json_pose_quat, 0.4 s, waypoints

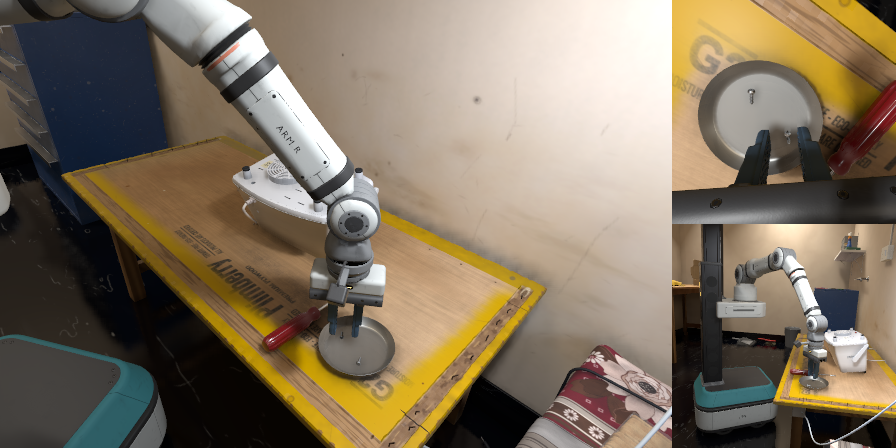R 206 -635 39, 0 0 -100, -11 99 0, 26. Base. Camera -262 -711 528, 83 18 -52, 23 -97 4
{"arm": {"position": [0.206, -0.635, 0.039], "rotation": [0.002, -0.055, 0.998, 0.000], "gripper": 0.026}, "base": [0.000, 0.000, 0.000]}

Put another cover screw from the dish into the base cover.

{"arm": {"position": [0.206, -0.635, 0.037], "rotation": [0.001, -0.056, 0.998, -0.002], "gripper": 0.023}}
